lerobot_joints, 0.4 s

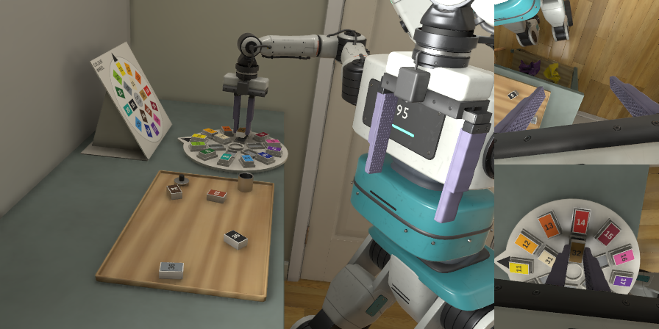R joints 82 123 -83 110 -86 88 114, 185 -600 51, 0 0 -100, -79 61 0, 26. L joints 142 52 -101 113 -49 105 -116, 319 222 285, 0 0 -100, 0 100 0, 128. Torso joints 269. Base. Camera 760 633 551, -40 -82 -41, -91 40 8
{"right_j1.pos": 81.6, "right_j2.pos": 123.3, "right_j3.pos": -83.4, "right_j4.pos": 109.7, "right_j5.pos": -85.8, "right_j6.pos": 88.0, "right_j7.pos": 114.3, "right_grip.pos": 20, "left_j1.pos": 141.6, "left_j2.pos": 52.1, "left_j3.pos": -100.5, "left_j4.pos": 113.5, "left_j5.pos": -48.6, "left_j6.pos": 105.1, "left_j7.pos": -115.8, "left_grip.pos": 100, "t1.pos": 269.0, "forward.pos": 0.0, "left.pos": 0.0, "turn_left.pos": 0.0}

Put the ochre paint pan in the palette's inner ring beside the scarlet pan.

{"right_j1.pos": 82.5, "right_j2.pos": 123.0, "right_j3.pos": -86.9, "right_j4.pos": 109.8, "right_j5.pos": -87.2, "right_j6.pos": 85.6, "right_j7.pos": 114.4, "right_grip.pos": 17, "left_j1.pos": 141.6, "left_j2.pos": 52.1, "left_j3.pos": -100.5, "left_j4.pos": 113.4, "left_j5.pos": -48.5, "left_j6.pos": 105.1, "left_j7.pos": -115.9, "left_grip.pos": 100, "t1.pos": 268.8, "forward.pos": -0.1, "left.pos": 0.0, "turn_left.pos": 0.0}
